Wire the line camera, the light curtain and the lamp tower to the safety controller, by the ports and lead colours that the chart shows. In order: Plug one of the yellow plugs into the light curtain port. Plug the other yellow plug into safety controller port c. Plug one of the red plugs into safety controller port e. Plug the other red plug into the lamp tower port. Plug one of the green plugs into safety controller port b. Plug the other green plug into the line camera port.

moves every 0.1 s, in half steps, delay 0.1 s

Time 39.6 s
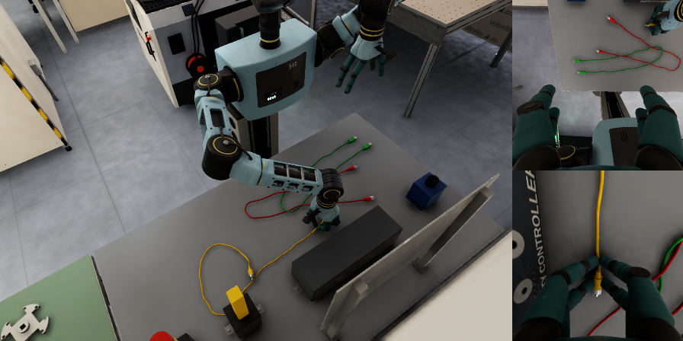C552 R541734377500600500436500577000t518494631i519509631m481511630r481489630e469653384 L570647449500600500415500447111t519566631i519434631m481434631r481566631e607609513

R435428470500530500500t500522487
R405440454500544500500e412468496
R385458445502556500500e400476500
R377476439502564500500e394484507
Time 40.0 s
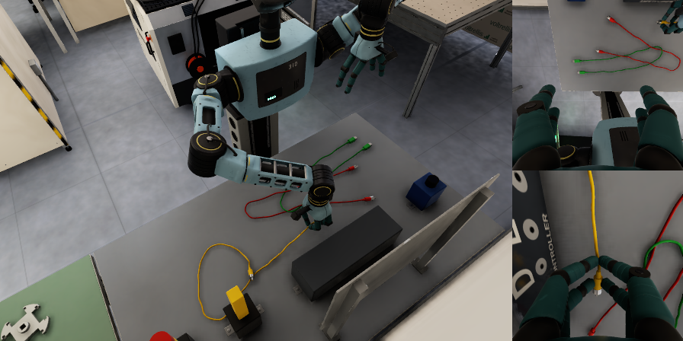C552 R529723371501600499452501588000t518495631i519508631m481511630r481489630e456647383 L570646449500600500415500447111t519566631i519434631m481434631r481566631e607609514

R374484437502570500500
R377488439500576502500
R379490441500578502500
R381490443500580502500
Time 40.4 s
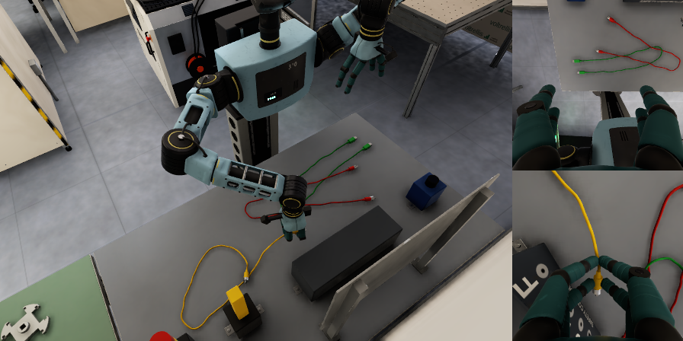C552 R511721361501600500489500599000t518495631i519508631m481511630r481489630e440646385 L570647449500600500415500447111t519566631i519434631m481434631r481566631e607609514

R381490443500580502500
R381490443500580502500
R381490441500578502500
R381490441500578502500e443504527
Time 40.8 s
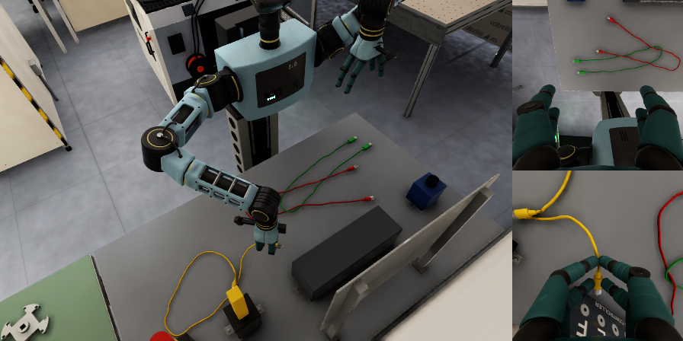C552 R495720353501600500526500597000t518495631i519508631m481511630r481489630e430647388 L570647449500600500415500447111t519566631i519434631m481434631r481566631e607609514

R379490441500576502500
R377492439500574502500
R376494437500570500500
R388508429500562500500
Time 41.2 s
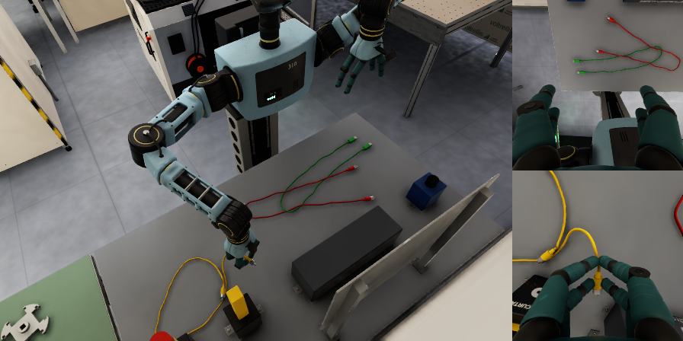C552 R476719343500600500562499578000t518495631i519508631m481511630r481489630e421649393 L569647449500600500415500447111t519566631i519434631m481434631r481566631e607609513

R406526424500554502500
R448536423498536502500
R488536428498520502500
R511524448
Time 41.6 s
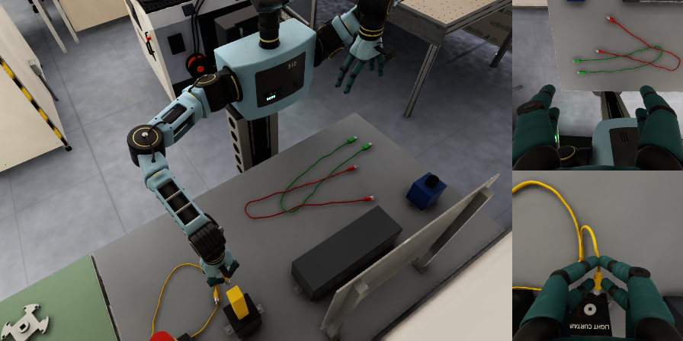C552 R462722331501600501581499558000t518495631i519508631m481511630r481489630e419651393 L569646449500600500415500447111t519566631i519434631m481434631r481566631e607609513

R515512472
hold
hold
R502500502498500500500
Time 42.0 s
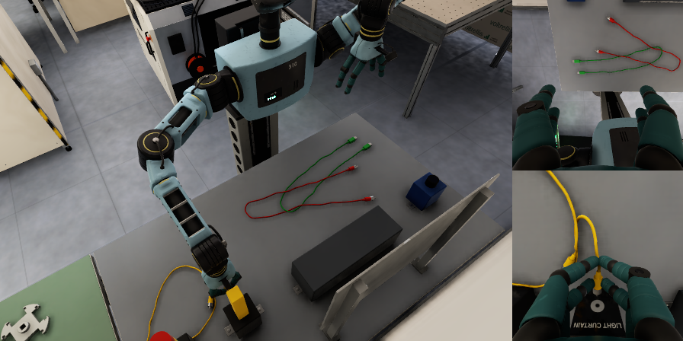C552 R464725326500600501582499557000t518495631i519508631m481511630r481489630e426651390 L570647449500600500415500447111t519566631i519434631m481434631r481566631e607609514

hold
hold
hold
hold
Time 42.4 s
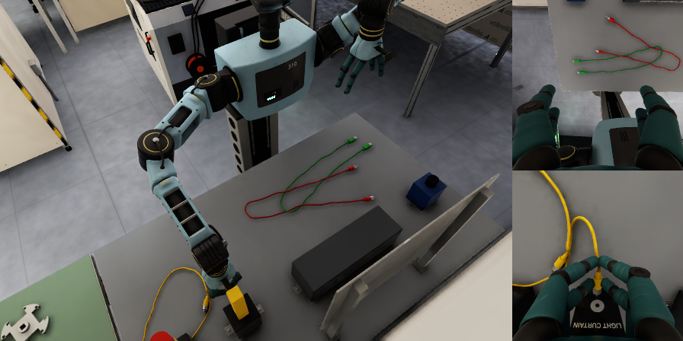C552 R464725326500600500582500557000t518495631i519508631m481511630r481489630e426651390 L570647449500600500415500447111t519566631i519434631m481434631r481566631e607609513

hold
hold
hold
hold
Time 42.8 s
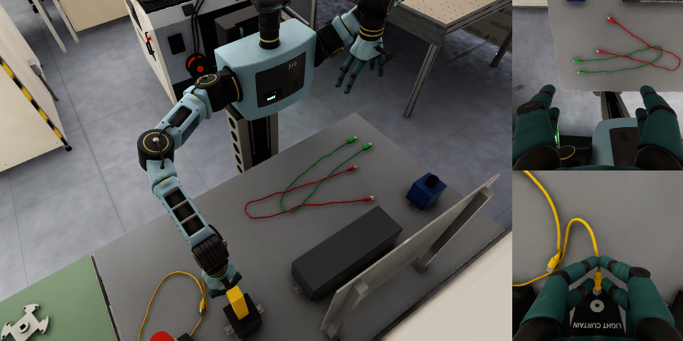C552 R464725326500600500582500557000t518495631i519508631m481511630r481489630e426651390 L569647449500600500415500447111t519566631i519434631m481434631r481566631e607609513

hold
hold
hold
hold
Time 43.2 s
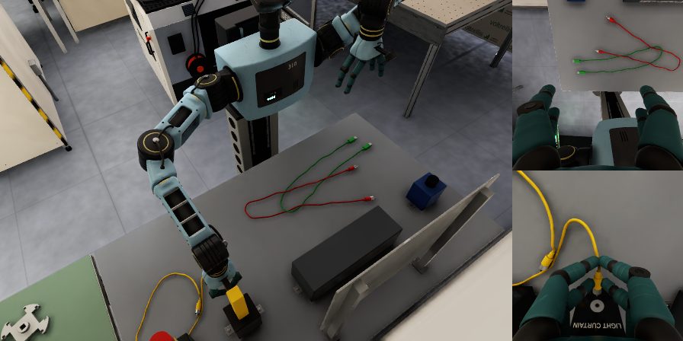C552 R464725326500600500582500557000t518495631i519508631m481511630r481489630e426651390 L569647449500600500415500447111t519566631i519434631m481434631r481566631e607609513

hold
hold
hold
hold
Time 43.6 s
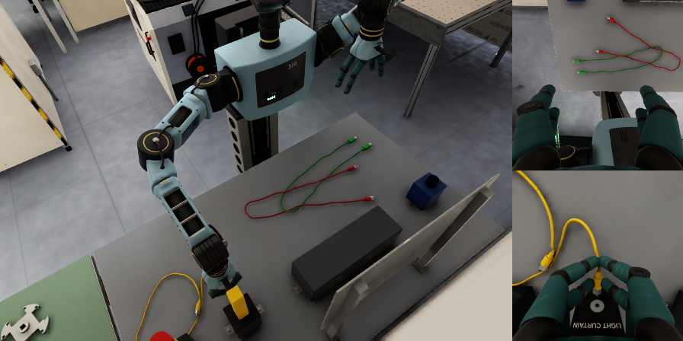C552 R464725326500600500582500557000t518495631i519508631m481511630r481489630e426651390 L569647449500600500415500447111t519566631i519434631m481434631r481566631e607609513

hold
hold
R504498498500498500500
R508498492500494500500
R510498488
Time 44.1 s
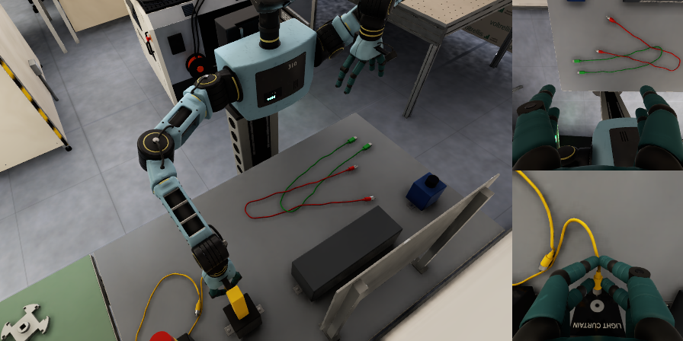C552 R464725325500600500582500557000t518496631i519508631m481511630r481489630e427651389 L569647449500600500415500447111t519566631i519434631m481434631r481566631e607609513

R512498484
R512498484
R512498484
R512498484
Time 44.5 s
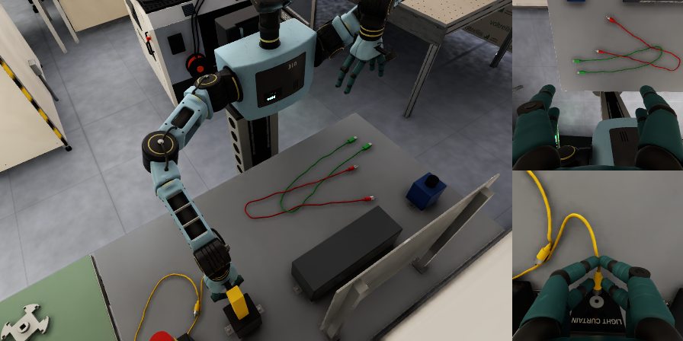C552 R466725323500600500581499559000t518496631i519508631m481511630r481489630e429652388 L569647449500600500415500447111t519566631i519434631m481434631r481566631e607609513

R514498484
R514496484
R514496484
R514498482
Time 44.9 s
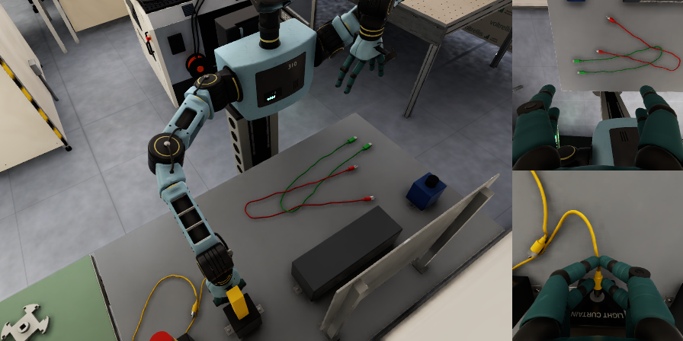C552 R468725320500600501581499559000t518496631i519509631m481512630r481489630e434652386 L569646449500600500415500447111t519566631i519434631m481434631r481566631e607609513

R516500480498500500500
R514500480
hold
hold
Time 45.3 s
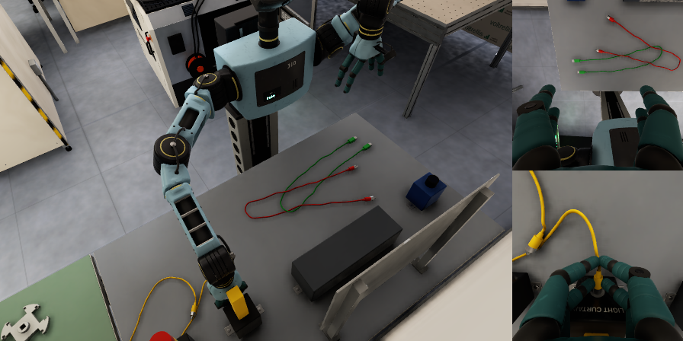C552 R469725319500600501581500559000t518496630i519509631m481512630r481489630e437653385 L569646450500600500415500447111t519566631i519434631m481434631r481566631e607609513

hold
hold
R502500498
R498500506
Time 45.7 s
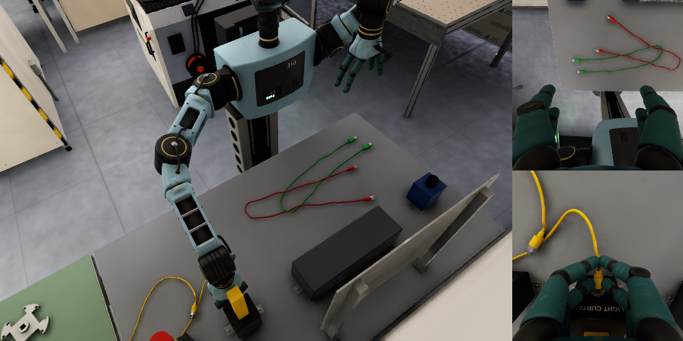C552 R469725319500600501581500559000t518496630i519509631m481512630r481489630e437653385 L569646450500600500415500447111t519566631i519434631m481434631r481566631e607609513

R498500506
R498500506
hold
hold
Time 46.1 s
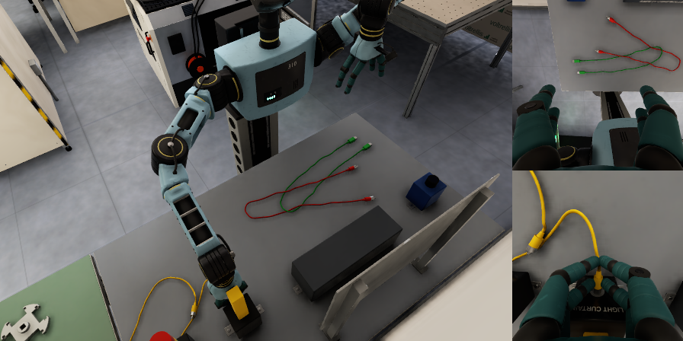C552 R468725319500600500581500559000t518496630i519509631m481512630r481489630e435652386 L570647449500600500415500447111t519566631i519434631m481434631r481566631e607609513

hold
hold
hold
R502500502t500517490i500472483m500474485r500525486
R502500500t500504496i500487492m500487493r500512494
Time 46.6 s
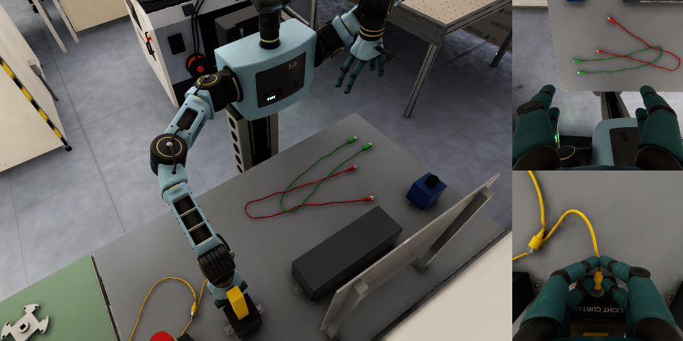C552 R468725319500600500581500559000t518496630i519509631m481512630r481489630e434652386 L570647449500600500415500447111t519566631i519434631m481434631r481566631e607609513

Rt500488500i500506499m500503500r500496500
R500496502t500483501i500513500m500509501r500490501
R486474510500498500500t501482501i500515500m500511501r500489501e486480506
R467452523500494500500t501490501m500510501r500490501e458474517
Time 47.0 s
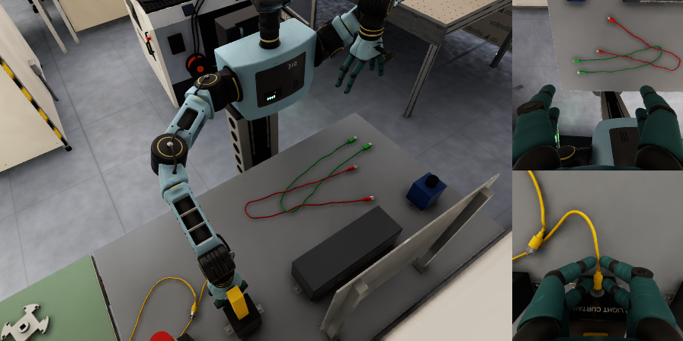C552 R468725319500600500581500559015t518484631i519515631m481516631r481484630e434652386 L569647449500600500415500447111t519566631i519434631m481434631r481566631e607609513

R425446538500484500500t500497500i500504500m500504500r500496500
R383454549500474500500t500501500r500499500
R351476556500466500500m500499500r500501500
R341498554500464500500m500499500
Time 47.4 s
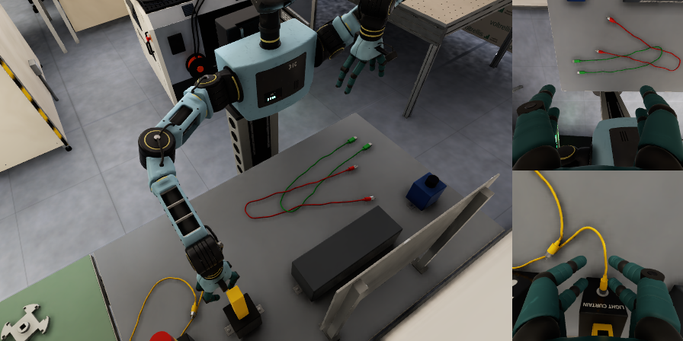C552 R457717324500600499575500566028t519478631i519522631m481522631r481478631e420649393 L570647449500600500415500447111t519566631i519434631m481434631r481566631e607609514

R365524545502470500500
R399542534
R440538521502490502500
R470524513
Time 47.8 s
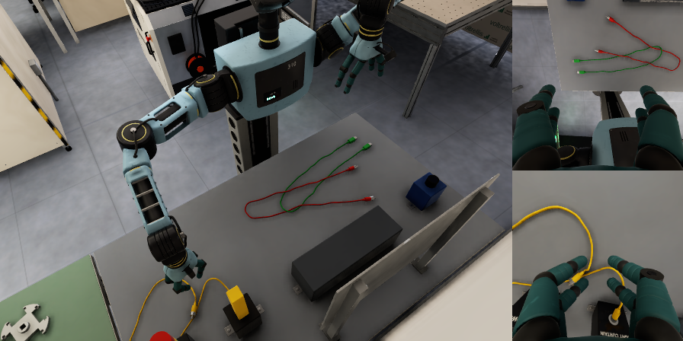C552 R437721330501600500565500576027t519479631i519522631m481522631r481478631e409653401 L569646449500600500415500447111t519566631i519434631m481434631r481566631e607609513

hold
hold
hold
hold
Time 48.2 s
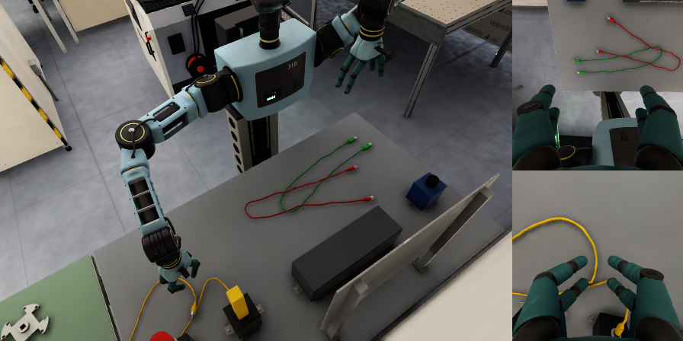C552 R434723331500600500564500577027t519479631i519522631m481522631r481478631e408654402 L569647449500600500415500447111t519566631i519434631m481434631r481566631e607609513

R498524500500494500500
R496550496500488500500
R496566496500486500500
R496564498
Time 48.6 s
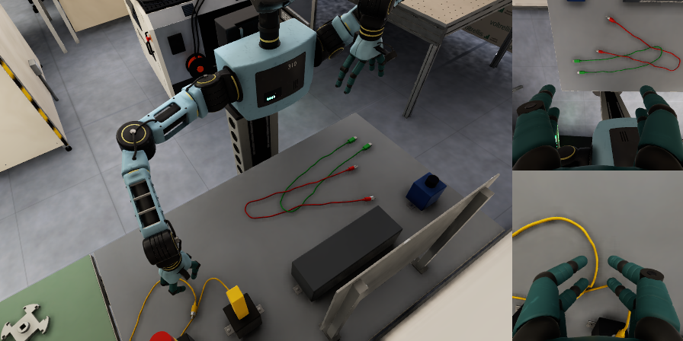C552 R434729330500600501561500580027t519479631i519522631m481522631r481478631e410654400 L569647449500600500415500447111t519566631i519434631m481434631r481566631e607609513

R498544502498494500500
hold
hold
hold
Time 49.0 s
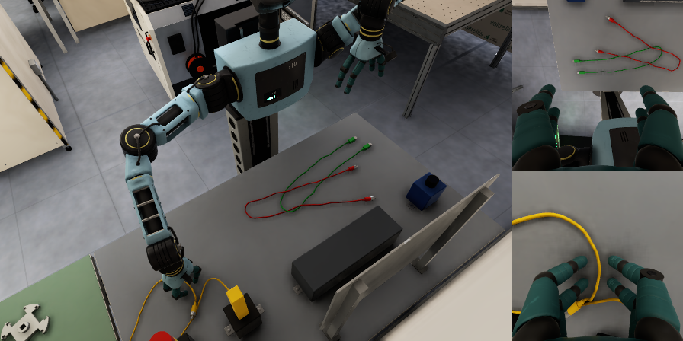C552 R434734330500600500559500581027t519479631i519522631m481521631r481478631e411655400 L569647449500600500415500447111t519566631i519434631m481434631r481566631e607609513

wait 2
R500502502t500504500i500496500m500496500r500504500
R500504502
Rt500504500i500496500m500495500r500504500
Rt500504500i500496500m500495500r500504500
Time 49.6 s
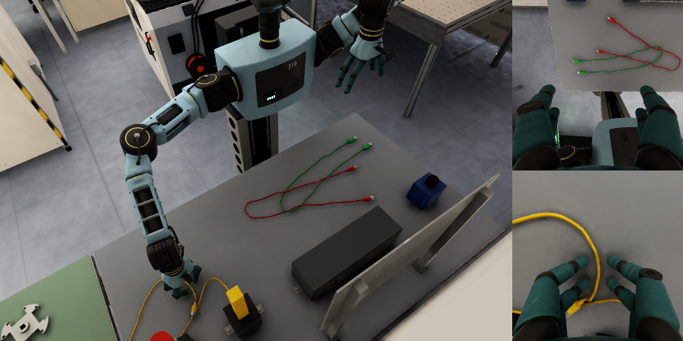C552 R434734330500600500558500581021t519482631i519519631m481519631r481481631e411655400 L570647449500600500415500447111t519566631i519434631m481434631r481566631e607609513

Rt500504500i500496500r500504500
Rt500504500i500496500m500495500r500504500
Rt500504500i500496500r500504500
Rt500504500i500496500m500496500r500504500
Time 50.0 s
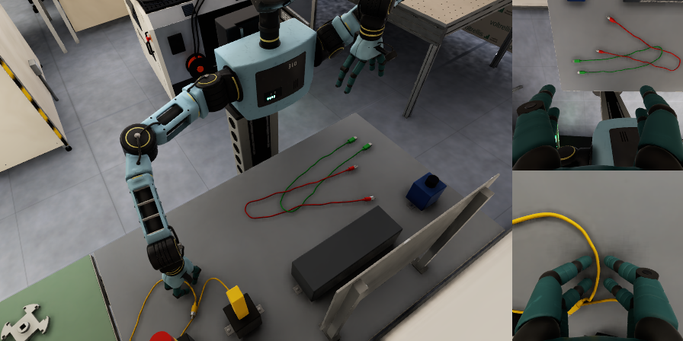C552 R434734330500600500558500581014t519486631i519515631m481515631r481485631e411655400 L570647449500600500415500447111t519566631i519434631m481434631r481566631e607609513

Rt500504500i500496500m500496500r500504500
Rt500504500i500496500m500496500r500499500
Rt500504500i500496500m500496500
Rt500504500i500496500m500496500
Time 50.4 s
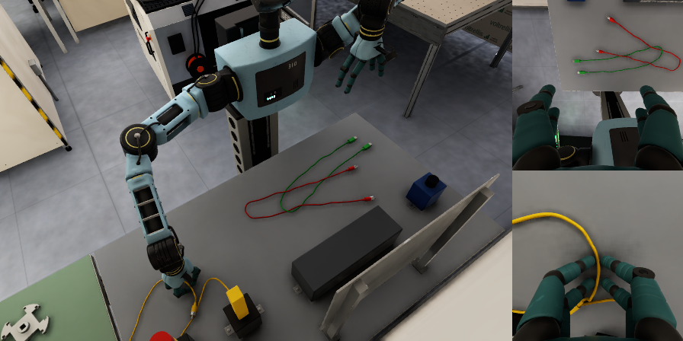C552 R434734330500600500558500581006t519490631i519512631m481512631r481488631e411655400 L570647449500600500415500447111t519566631i519434631m481434631r481566631e607609513

Rt500504500i500502500m500496500
Rt500504500m500496500
Rt500501500i500501500m500501500
R500504502t500507497i500486495m500489495r500512496
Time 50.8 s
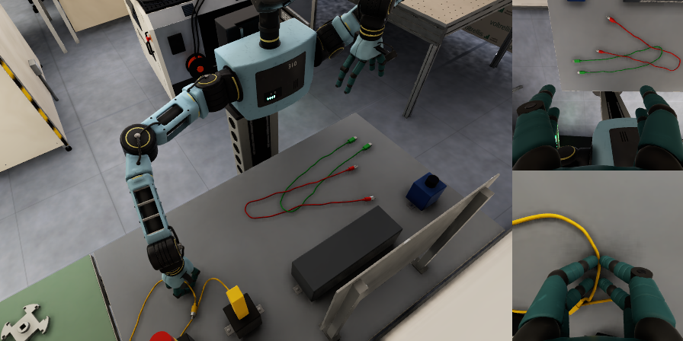C552 R434734330500600500558500581001t519494631i519511631m481507631r481486631e411655400 L570647449500600500415500447111t519566631i519434631m481434631r481566631e607609513

R500502504t500514492i500475488m500478488r500524489
R498488512t500518489i500469482m500472482r500530483
R495472524
R489458542
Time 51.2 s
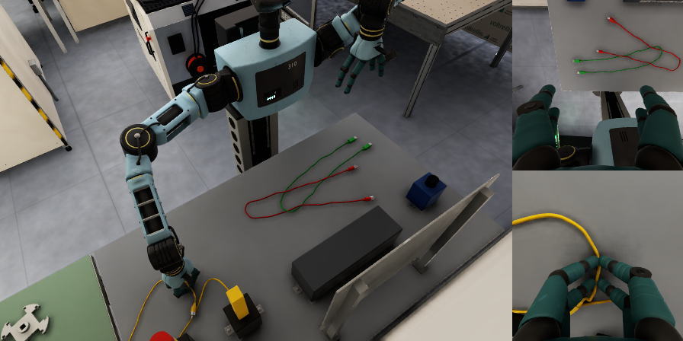C552 R434734331500600500558500581000t519495630i519507630m481506630r481489630e410655401 L570647449500600500415500447111t519566631i519434631m481434631r481566631e607609513

R483452560
R482460574
R480476583
R478496585
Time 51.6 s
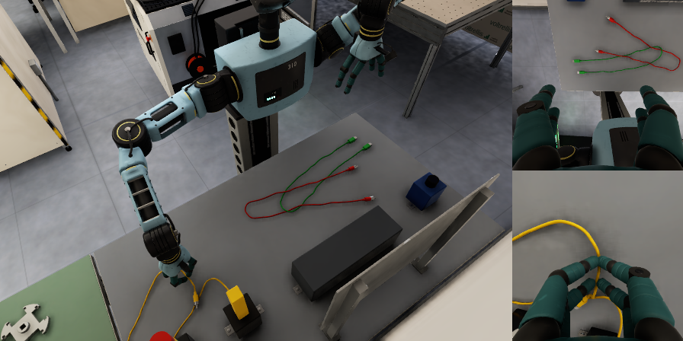C552 R431728339500600499558501581000t519496630i519506630m481506630r481489630e401657410 L569646449500600500415500447111t519566631i519434631m481434631r481566631e607609513

R478514583e458528573
R482530572e469526557
R485540558e479522543
R493536538
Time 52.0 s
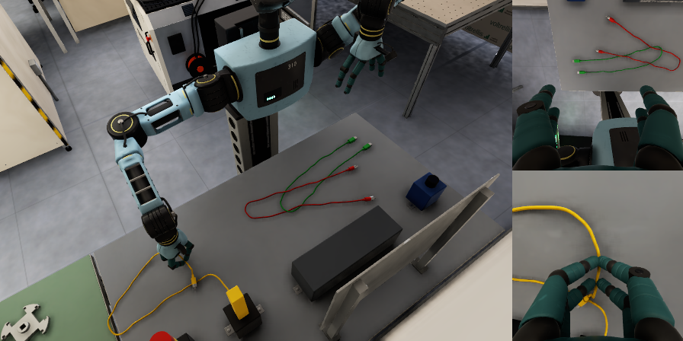C552 R428730351500600499559501581000t519496630i519506630m481506630r481489630e395661420 L569646449500600500415500447111t519566631i519434631m481434631r481566631e607609513

R497522522
R498508510
hold
hold
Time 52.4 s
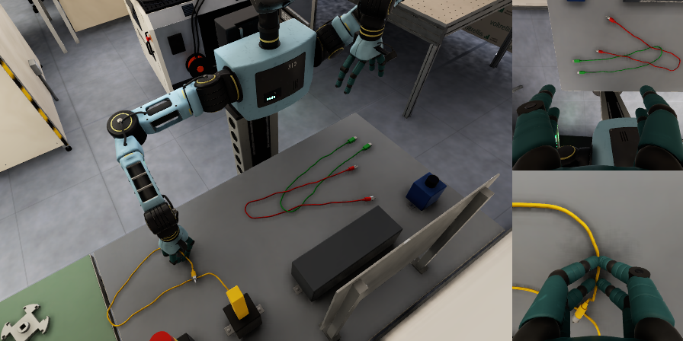C552 R427734354500600500559500581000t519496630i519506630m481506630r481489630e395662422 L569647449500600500415500447111t519566631i519434631m481434631r481566631e607609513

hold
R500500502
Rt500511493i500480488m500481488r500521488
Rt500496499i500498497m500499497r500505497
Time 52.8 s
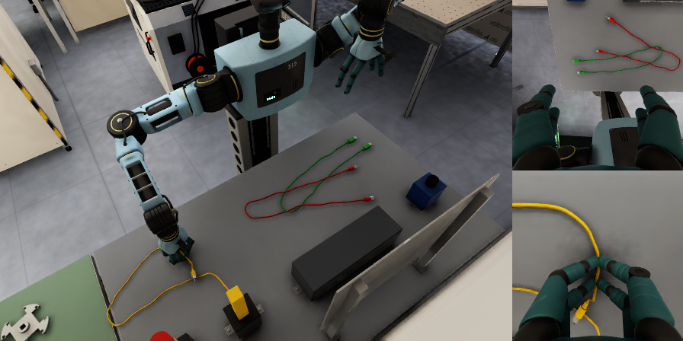C552 R427734354500600500559500581000t519496630i519506630m481506630r481489630e395662422 L569646449500600500415500447111t519566631i519434631m481434631r481566631e607609513

R502496502t500485502i500512501m500513501r500492501
R506478500t500483502i500516502m500516502r500489502
R514458494t500486502i500516502m500517502r500487502
R537444475t500494500i500508501m500508501r500493501
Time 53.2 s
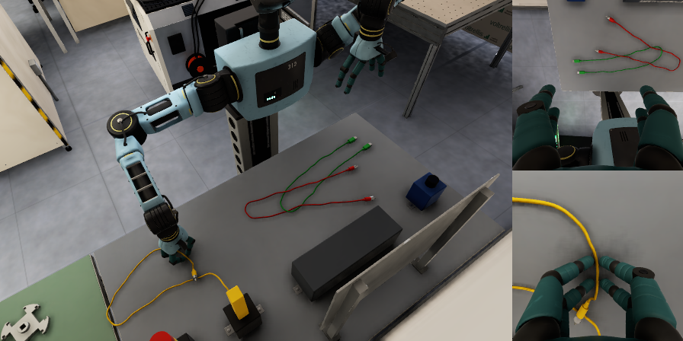C552 R427733354500600500559500581019t519481631i519516631m481517631r481483631e395662422 L569647449500600500415500447111t519566631i519434631m481434631r481566631e607609513

R559442461
R569452452m500499500
R565466456
R545480471
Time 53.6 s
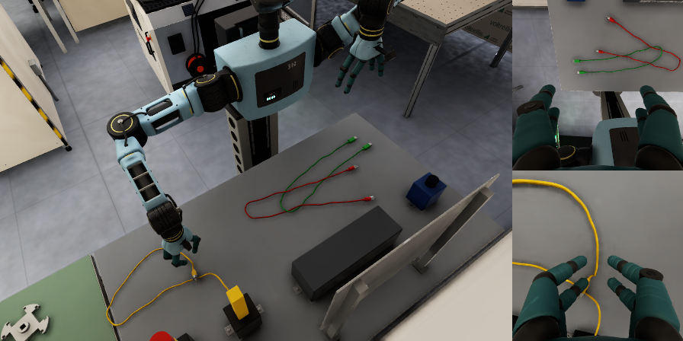C552 R435725348500600500559500581027t519478631i519521631m481522631r481478631e399658414 L569647449500600500415500447111t519566631i519434631m481434631r481566631e607609513

R526488485
hold
hold
hold
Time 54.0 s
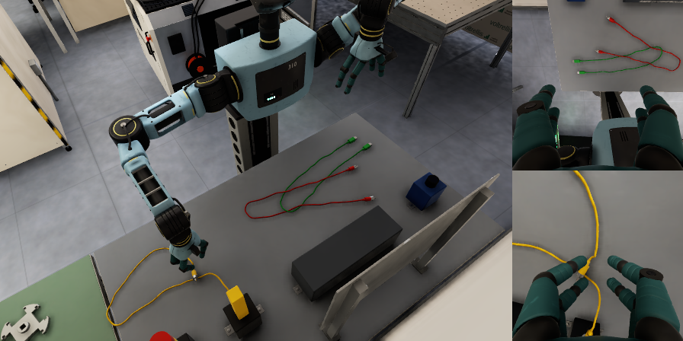C552 R439723345500600500559500581027t519478631i519521631m481521631r481478631e401657411 L569646449500600500415500447111t519566631i519434631m481434631r481566631e607609513

hold
R498480492
R494460480
R489432464
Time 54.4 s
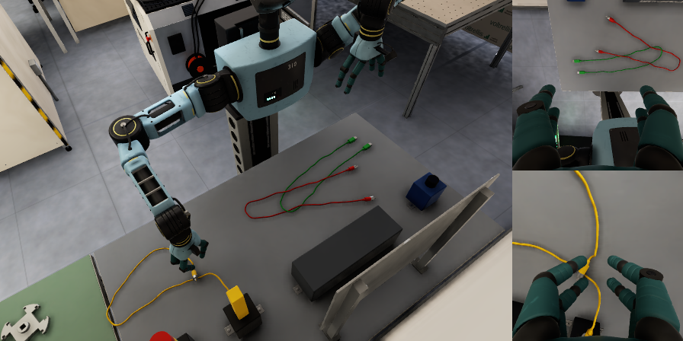C552 R439722345500600500559500581027t519478631i519521631m481521631r481478631e401657410 L569647449500600500415500447111t519566631i519434631m481434631r481566631e607609513

R487416452
R489414452
R491424458
R493448474
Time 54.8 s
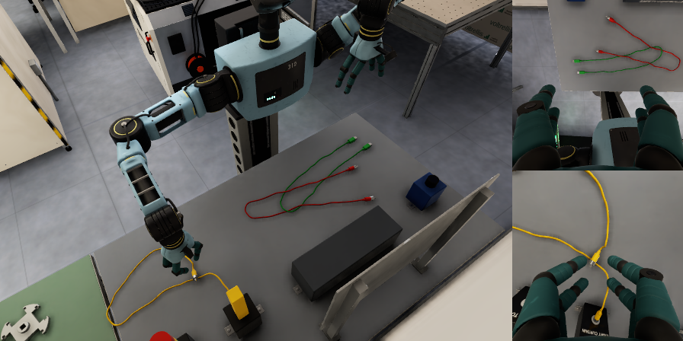C552 R437710338500600500559500581027t519478631i519521631m481521631r481478631e404654406 L569647449500600500415500447111t519566631i519434631m481434631r481566631e607609513

hold
hold
hold
R502496502
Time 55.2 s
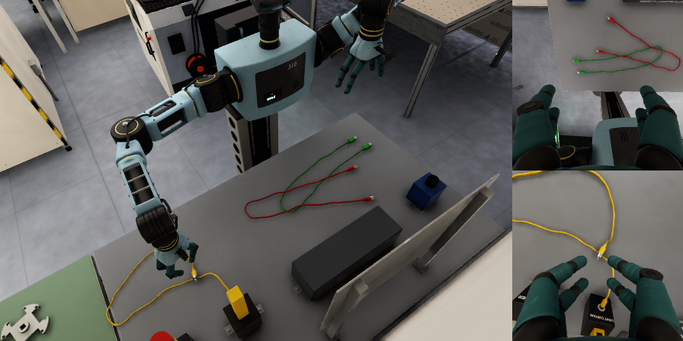C552 R437705335500600500559500581027t519478631i519521631m481521631r481478631e405653405 L569647449500600500415500447111t519566631i519434631m481434631r481566631e607609513

hold
hold
R500490502e502486498 L500490504e500490498
R500474504e502470498 L500476504e500476498
R500454504e502456498 L500456504e500458498
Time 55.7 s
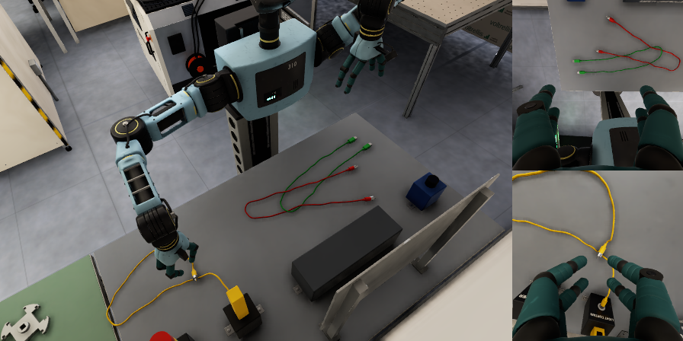C552 R437704335500600500559500581027t519478631i519521631m481521631r481478631e406652405 L569645449500600500415500447111t519566631i519434631m481434631r481566631e607608513

R500438504e502444498 L500440504e498446498
R500430504e502442498 L502432504e498440498
R500430502e502438498 L502432504e498438498
R500434502e502438498 L500436502e500438498
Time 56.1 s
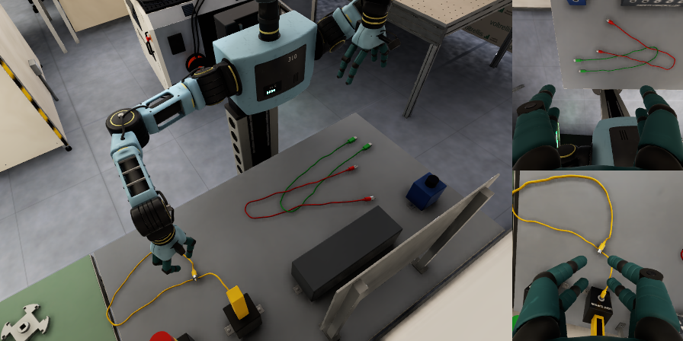C552 R437696335500600500559500581027t519478631i519521631m481521631r481478631e405646405 L569637449500600500415500447111t519566631i519434631m481434631r481566631e607602513

R500436502e502438498 L500438502e500438498
R500440504e502438498 L500440504e500440498
R500446504e502440498 L500448504e502442500
R502460504e502448498 L500460504e502452500
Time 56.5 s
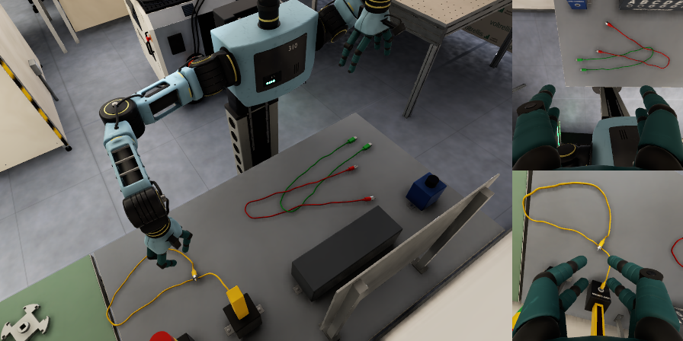C552 R437685335500600500559500581027t519478631i519521631m481521631r481478631e405634405 L569626449500600500415500447111t519566631i519434631m481434631r481566631e607590513

L502478504e502468500
hold
hold
hold
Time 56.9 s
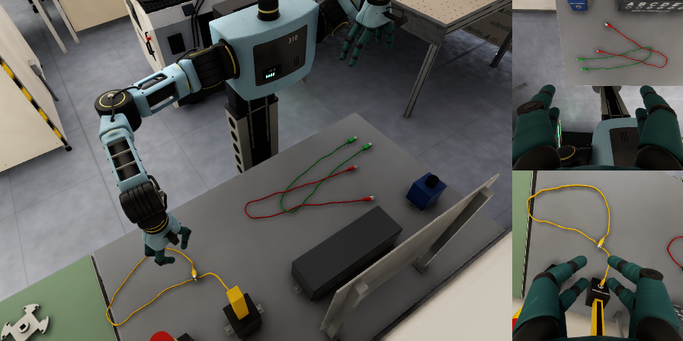C552 R437683335500600500559500581027t519478631i519521631m481521631r481478631e406630405 L570624449500600500415500447111t519566631i519434631m481434631r481566631e607586513

L500498504
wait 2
R500520510500504500500
R500546516500508500500
R501576522500526500500
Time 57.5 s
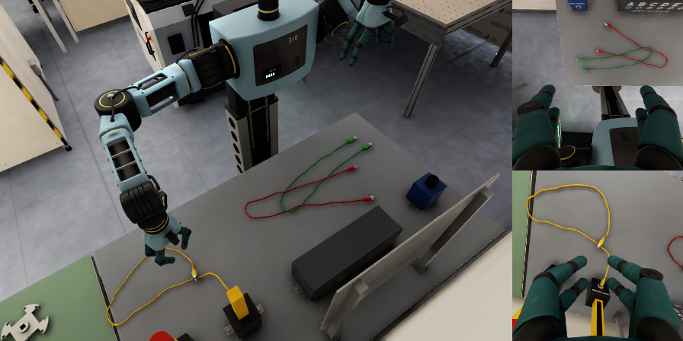C552 R437684335500600500559500581027t519478631i519521631m481521631r481478631e405630405 L569624449500600500415500447111t519566631i519434631m481434631r481566631e607586514

R501596526500542500500
R501608530500560500500
R501614532500570500500
R501616532500572500500
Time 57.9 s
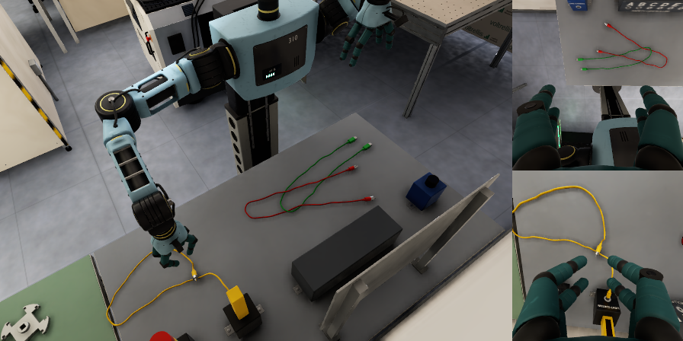C552 R437701339500600500579500562027t519478631i519521631m481521631r481478631e404633407 L569624449500600500415500447111t519566631i519434631m481434631r481566631e607586514

R501616530498566500500
R501606524498548500500
R500592518498530500500
R500560512
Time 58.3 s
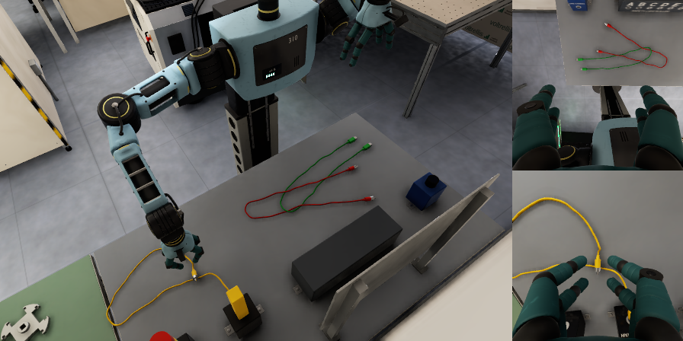C552 R437717342499600500593501538027t519478631i519521631m481521631r481478631e404634406 L569624449500600500415500447111t519566631i519434631m481434631r481566631e607586514

R500532508
hold
hold
hold
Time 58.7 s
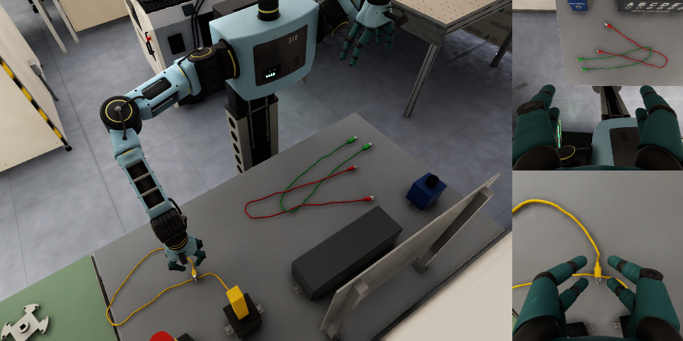C552 R437723343499600500594501534027t519478631i519521631m481521631r481478631e406634405 L569624449500600500415500447111t519566631i519434631m481434631r481566631e607586514

R500498502
R502502500
R502526494500500498500
R504550490
R504566490e533516471
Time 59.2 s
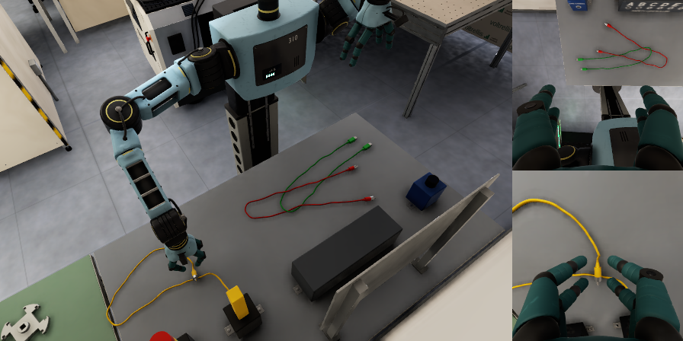C552 R437725343500600500594500534027t519478631i519521631m481521631r481478631e407635403 L569624449500600500415500447111t519566631i519434631m481434631r481566631e607586514

R502564494
R502544500
hold
R500508504
